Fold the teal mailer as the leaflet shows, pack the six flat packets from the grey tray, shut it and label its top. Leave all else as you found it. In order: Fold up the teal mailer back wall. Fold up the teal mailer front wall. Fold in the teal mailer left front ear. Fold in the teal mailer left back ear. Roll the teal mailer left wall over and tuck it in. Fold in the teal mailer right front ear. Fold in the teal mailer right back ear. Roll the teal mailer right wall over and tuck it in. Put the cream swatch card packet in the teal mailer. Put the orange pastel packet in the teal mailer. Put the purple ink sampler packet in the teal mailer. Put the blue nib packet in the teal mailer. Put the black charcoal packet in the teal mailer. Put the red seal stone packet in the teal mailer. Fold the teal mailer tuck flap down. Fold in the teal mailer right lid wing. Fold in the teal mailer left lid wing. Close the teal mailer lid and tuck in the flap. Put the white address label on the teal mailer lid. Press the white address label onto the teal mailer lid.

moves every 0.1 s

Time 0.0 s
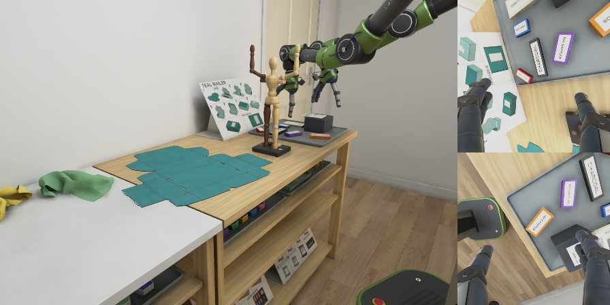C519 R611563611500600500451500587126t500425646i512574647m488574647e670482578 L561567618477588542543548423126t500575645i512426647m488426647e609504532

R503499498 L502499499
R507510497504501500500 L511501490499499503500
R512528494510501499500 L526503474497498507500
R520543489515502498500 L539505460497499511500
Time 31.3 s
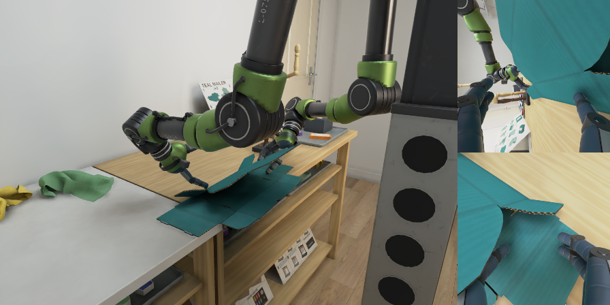C519 R533604517441581498487493599076t500453646i512546646m488546647e596533461 L485583468584532545471595488126t500573646i512429647m488429647e510532394

hold
hold
hold
Lt500526484
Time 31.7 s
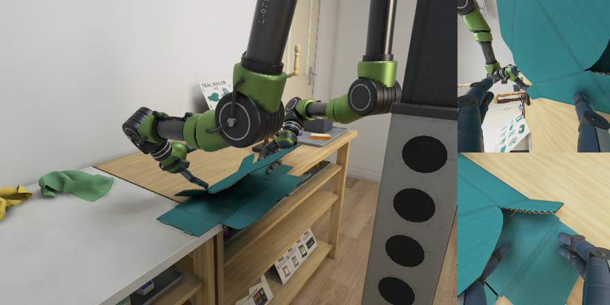C519 R533604517441581498487493599076t500453645i512546646m488546647e597533461 L485583468584532545470595488126t500573647i512429647m488429647e510532394

Lt500524484
Lt500523485
Lt500522486
hold
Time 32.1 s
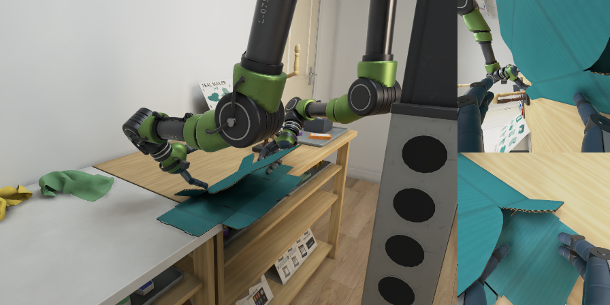C519 R533604517442581498487493599076t500453645i512546646m488546647e597533461 L486583468584532545471595488126t500572645i512429647m488429647e510532394

L497501496499500495500
L488490495500501492500
L479480489502500489500
L473474483503496489500t500516492
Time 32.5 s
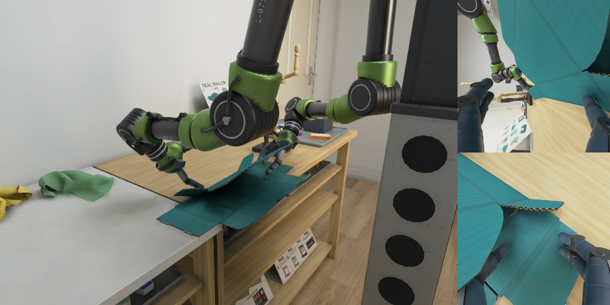C519 R533604517442581498487493599076t500453645i512546646m488546647e597533461 L483580467586526544476597490126t500587637i512429647m488429647e507531395

L471472479504491489500t500505498
L471473477506487489500t500496504
L470474479507485489500t500490507
Rt500501501 L467475483506483490500t500488507
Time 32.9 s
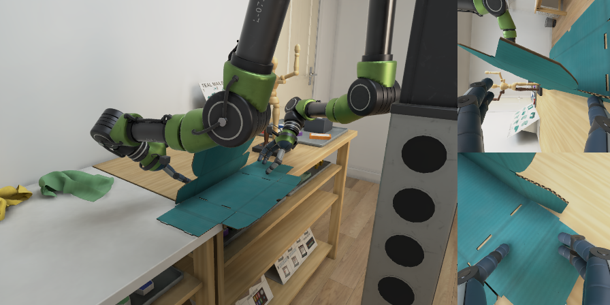C519 R533604517442581498487493599076t500453645i512546646m488546647e597533460 L472571460582512556490599494126t500589638i512429647m488429647e505531392

L462478491505482493500t500487507
L457484500503481495500t500489505
L454490503501482498500t500492503
L453495499499483501500
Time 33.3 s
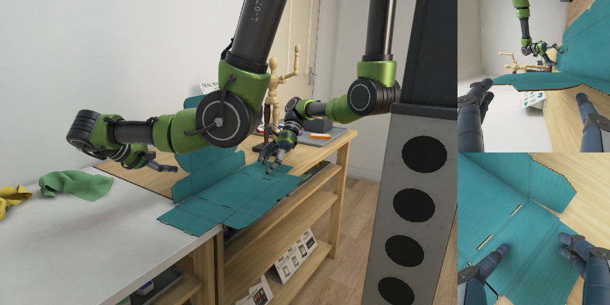C519 R533604517442581498487493599076t500453646i512546646m488546647e597533461 L458565458568504573497600497126t500575645i512429647m488429647e501530390

L455498486496484503500
L458501471493485505500
L468501468493489505500
L481500478
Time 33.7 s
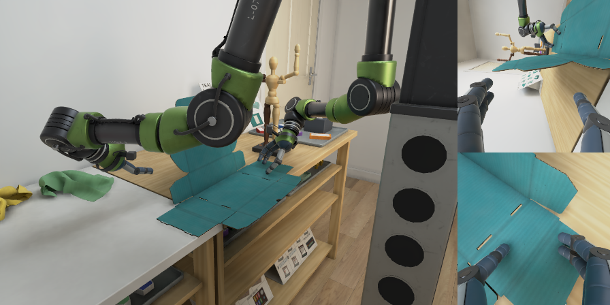C519 R533604517442581498487493599076t500453646i512546646m488546647e597533461 L445564453556510582495599491126t500573645i512429647m488429647e497529388

Rm500497500 L493500491498497502500
hold
hold
hold
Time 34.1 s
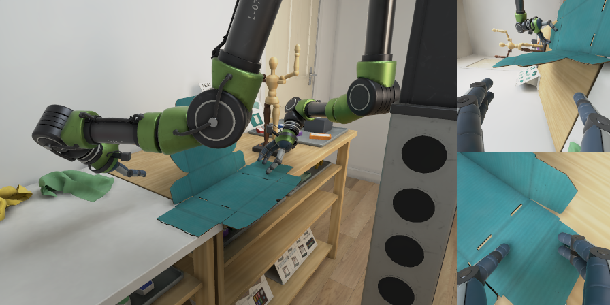C519 R533604517442581497487494599076t500453646i512546646m488546646e596533461 L441564449552514584493599488126t500573645i512429647m488429647e497529387

Rm500497501
hold
hold
L501501502
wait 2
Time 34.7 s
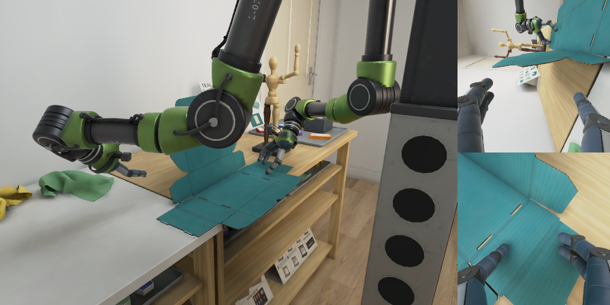C519 R533604517442581497487494599076t500453646i512546646m488546646e596533461 L441565449552514584493599489126t500573645i512429647m488429647e497529387

L500500501
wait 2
R501501498t500508493i500490489m500490492 L514507489499502500500t500491500i500508500m500508500
R500492498t500512487i500486485m500487487 L527515477499504501500t500488500i500511500m500511500
R496483495503497500500t500514485i500487487m500485486 L537521468499505501500t500488500i500511500m500511500
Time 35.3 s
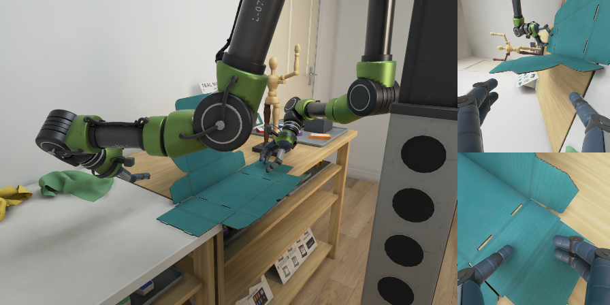C519 R532603517443582498487494599055t500462637i512533635m488535637e597533460 L446568445554515583492599488109t500564646i512438647m488438647e500530386

R492476492506491502500t500510490i500496493m500496493 L541521465499505501500t500489500i500510499m500510499
R488481487509486503500t500504495i500497498m500497496 L542522463499505501500t500488500i500510499m500510499
R484490485510483504500t500499500i500501500m500501500 L542522464499505501500t500488500i500511500m500511500
R482497484511481505500t500506497i500495498m500494497 L541523464498506501500t500489499i500512499m500512499
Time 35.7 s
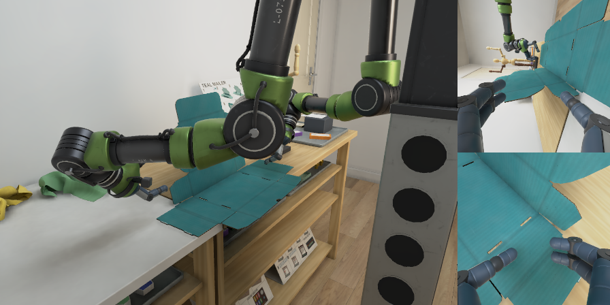C519 R528597513440580497472483595046t500468630i512530631m488531632e599533458 L460575432558516580490599487083t500550646i512450647m488450647e512533383

R481500485512481505500t500501500i500499500m500498499 L540523465498506501500t500495500i500505500m500505500
R481500485512481505500t500504498i500497499 L540523465498506501500t500498500i500502500m500502500
R482500484512481504500t500499500i500501500 L540523465499505501500t500498499i500503499m500503499
R482499484512481504500t500499500 L541523464499505501500i500503499m500503499
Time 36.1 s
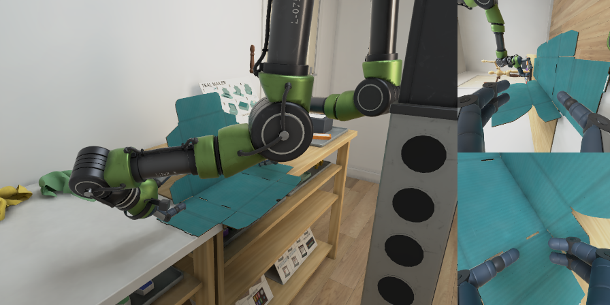C519 R521597508437578494453469583040t500471629i512528630m488529631e600533459 L473583420563518576488598486073t500545645i512456646m488456646e523534382

R482500484512480504500 L541523464499505501500
R482500484511480505500t500499501 L541523465498506501500
R482500485511481505500 L539521467498506501500
R482500485511481505500 L528515477
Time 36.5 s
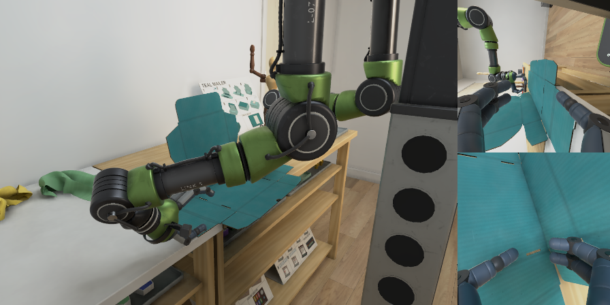C519 R515597502435575490438456565042t500470630i512529630m488529631e601533461 L487591409567520571486598485070t500544644i512457645m488457645e531533382

R481500484512481504500
R481500484512481504500
R481500484512481504500
R482499484512481505500
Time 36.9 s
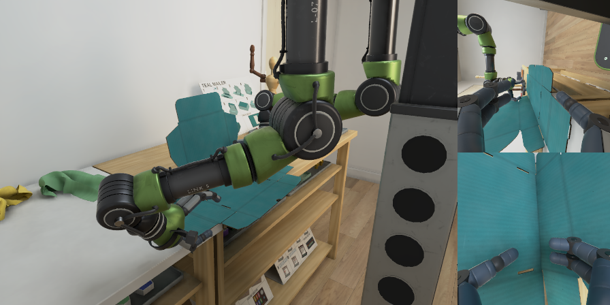C519 R509597498435574486429446546042t500470630i512529630m488529631e601533463 L489592407568521571486598485070t500544644i512457645m488457645e533533383

R482499484512480505500
R482499484511480504500
R481499485511481504500
R481500485511481504500
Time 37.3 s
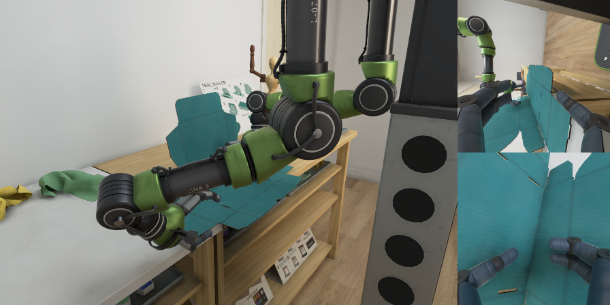C519 R501597492435573480424437518042t500470630i512529630m488529631e600533465 L489592407568521570486598485070t500544644i512457645m488457645e533533383

R482500484512481505500
R482500484512481505500
R482499484512481505500
R481500485512481504500
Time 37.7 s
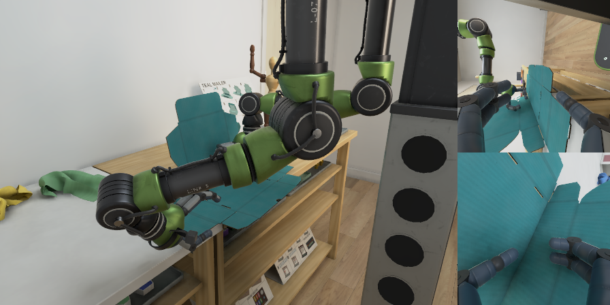C519 R495597486436573476427432491042t500470630i512529630m488529631e598534467 L489592407568521570486598485070t500544644i512457645m488457645e533533383

R482502485511481504500
R485510488509485503500
R490519491507489503500
R496523494
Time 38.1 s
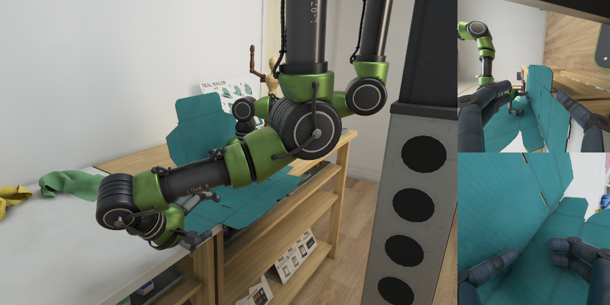C519 R490601482438573473432432472042t500470630i512529630m488529631e594534468 L489592407568521570486598485070t500544644i512457645m488457645e533533383

R499521497502497501500
R501513499
hold
Rt500494502
